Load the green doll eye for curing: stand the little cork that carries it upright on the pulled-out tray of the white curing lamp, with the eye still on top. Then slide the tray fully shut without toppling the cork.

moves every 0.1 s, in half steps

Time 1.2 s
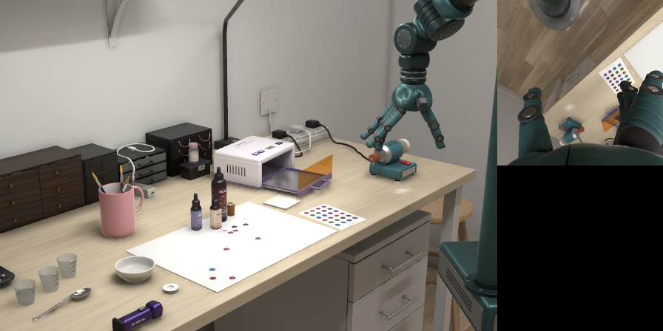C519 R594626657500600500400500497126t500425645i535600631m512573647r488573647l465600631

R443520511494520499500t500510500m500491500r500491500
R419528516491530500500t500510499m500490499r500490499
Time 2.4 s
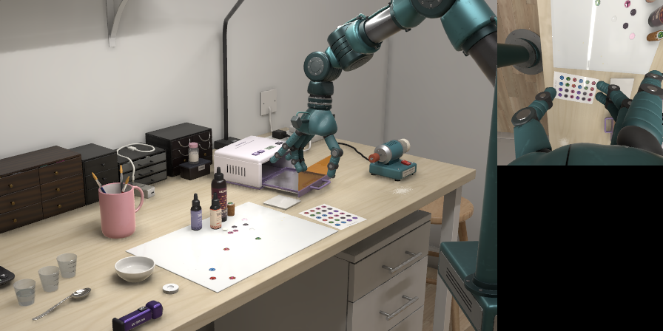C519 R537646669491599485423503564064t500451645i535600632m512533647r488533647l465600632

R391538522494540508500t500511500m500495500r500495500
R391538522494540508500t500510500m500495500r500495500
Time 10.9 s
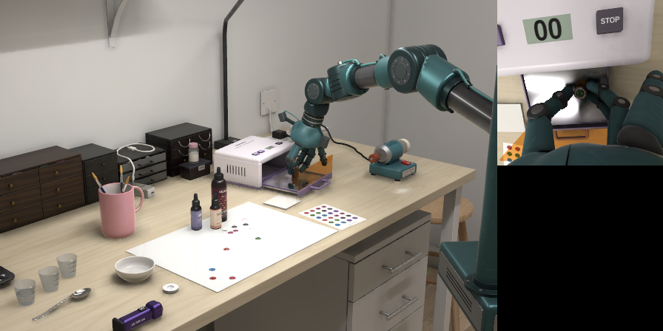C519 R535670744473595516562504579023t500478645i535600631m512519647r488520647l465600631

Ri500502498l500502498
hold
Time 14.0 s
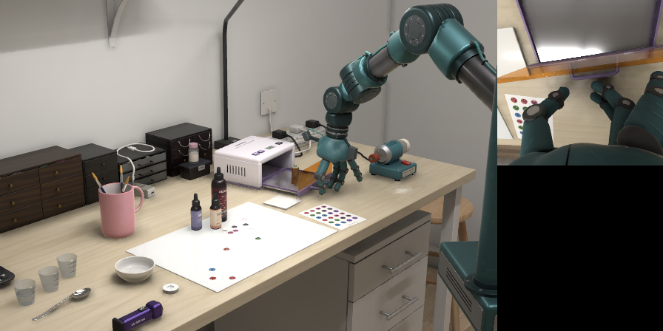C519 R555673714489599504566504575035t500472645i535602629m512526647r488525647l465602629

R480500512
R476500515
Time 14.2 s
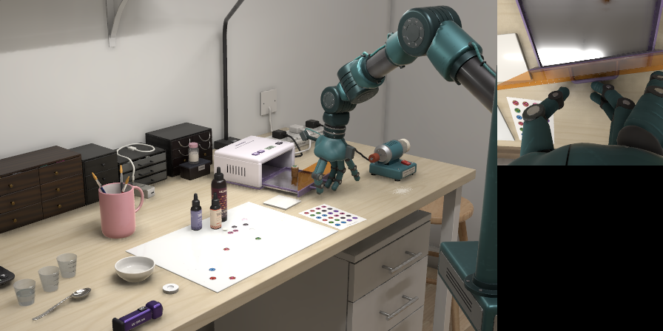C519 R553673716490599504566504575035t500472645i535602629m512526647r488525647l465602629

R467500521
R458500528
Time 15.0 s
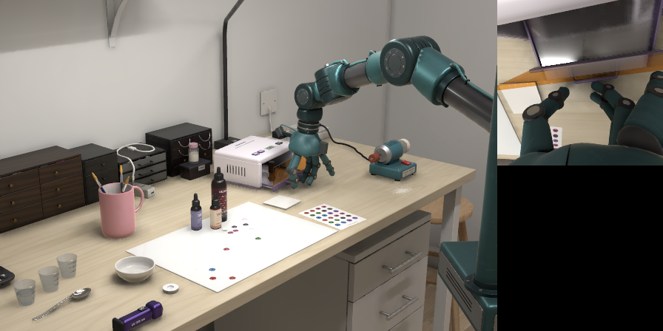C519 R536673727490599504566504575035t500472645i535602629m512526647r488525647l465602629

R462500525
R470500518
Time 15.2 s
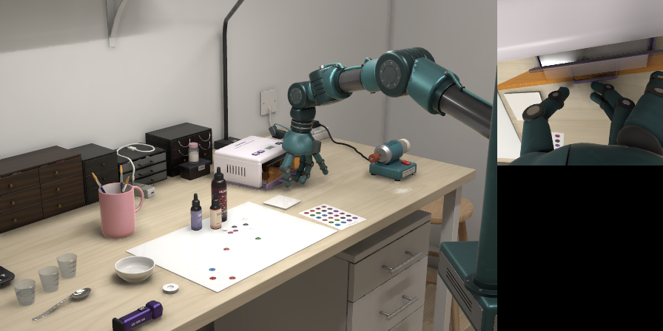C519 R532673730490599504566504575035t500472645i535602629m512525647r488525647l465602629

R480500512
R484500510
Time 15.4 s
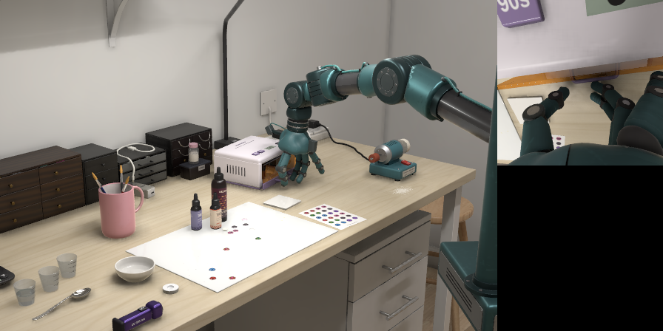C519 R530673731490599504566504575035t500472645i535602629m512525647r488525647l465602629

hold
R496500503
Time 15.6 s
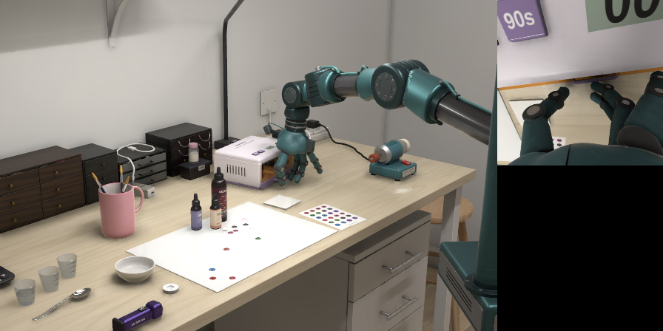C519 R529673732490599504566504575035t500472645i535602629m512525647r488525647l465602629

hold
hold
Rm500501500
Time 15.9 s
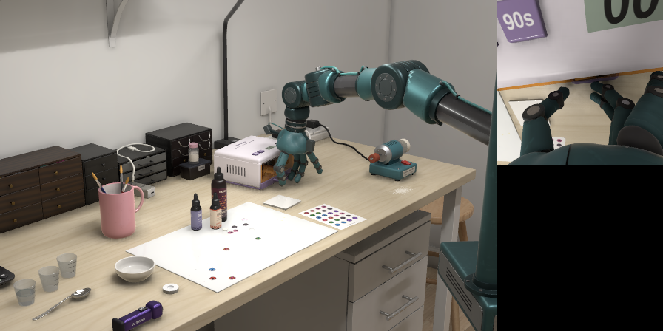C519 R529673732490599504566504575035t500472645i535602629m512525647r488525647l465602629

R505498496t500497500m500504500r500503500
R517496489t500494500m500508500r500507500
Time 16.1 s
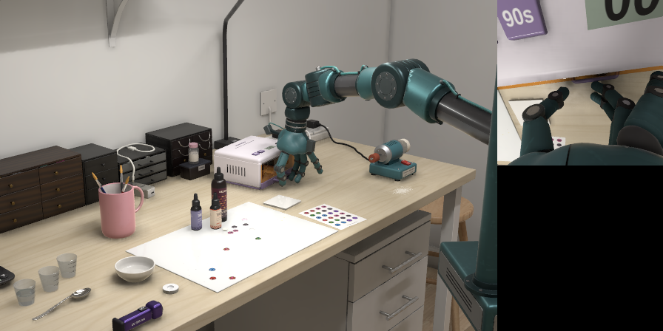C519 R529673731489599504566504575037t500471645i535602629m512527647r488527647l465602629

R527480483t500490500m500512500r500510500
R533456481t500489500m500510500r500510500
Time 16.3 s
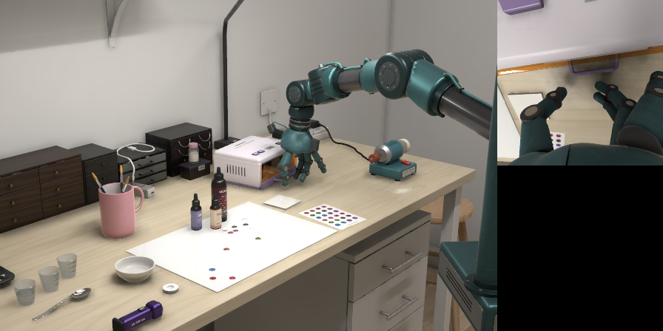C519 R532671729489599504566504575048t500467645i535602629m512534647r488532647l465602629

R530436482
R524430485
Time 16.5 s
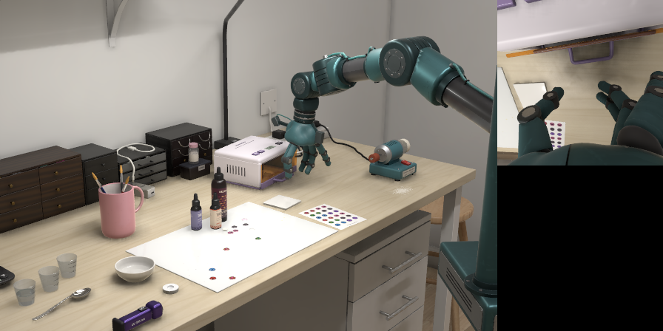C519 R535664728489599504566504575057t500462645i535602629m512537647r488537647l465602629

R517436489m500501500
R510452494
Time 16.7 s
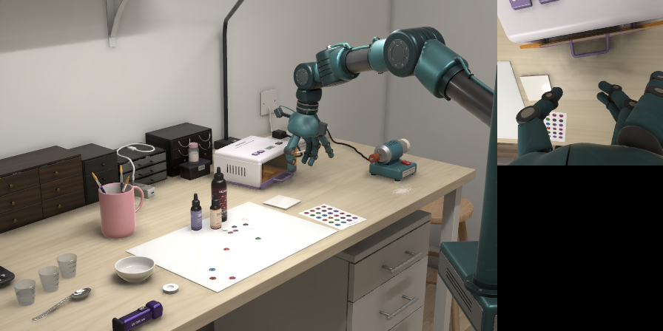C519 R536658727489599505566504575059t500460645i535602629m512538647r488537647l465602629

R506470497
hold
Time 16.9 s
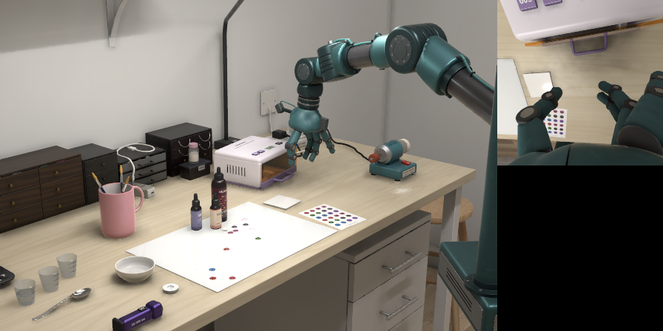C519 R537656726489599504566504575059t500460645i535602629m512538647r488537647l465602629

hold
hold
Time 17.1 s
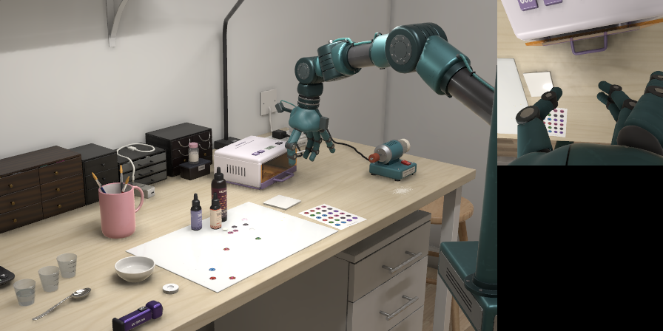C519 R537656726489599504566504575059t500460645i535602629m512538647r488537647l465602629

hold
hold
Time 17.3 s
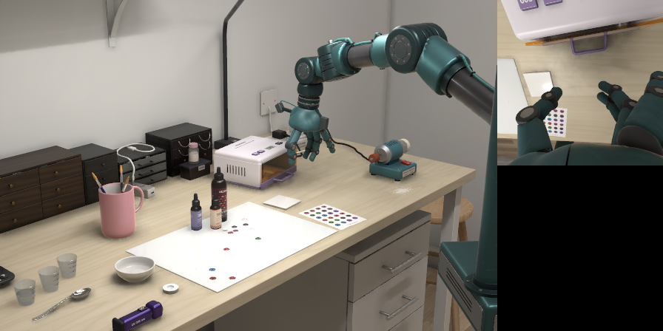C519 R537656726489599504566504575059t500460645i535602629m512538647r488537647l465602629

hold
hold
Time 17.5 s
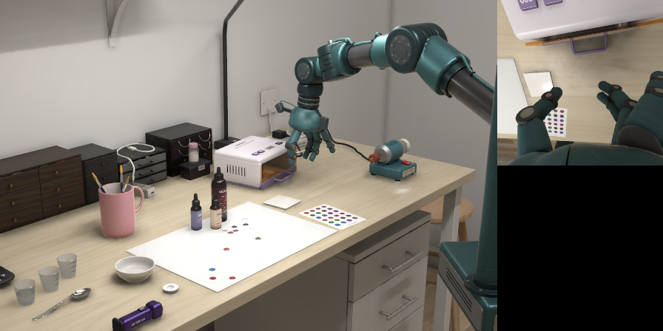C519 R537656726489599504566504575059t500460645i535602629m512538647r488537647l465602629

hold
hold
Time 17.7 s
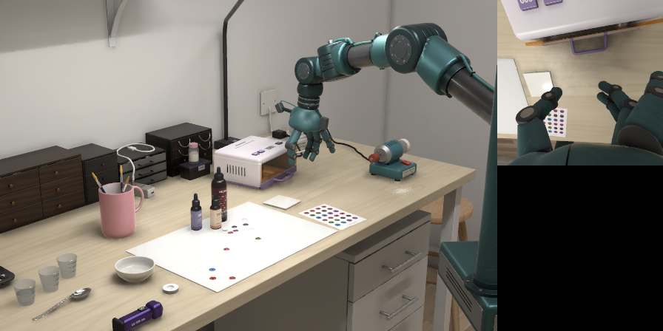C519 R537656726489599504566504575059t500460645i535602629m512538647r488537647l465602629

done
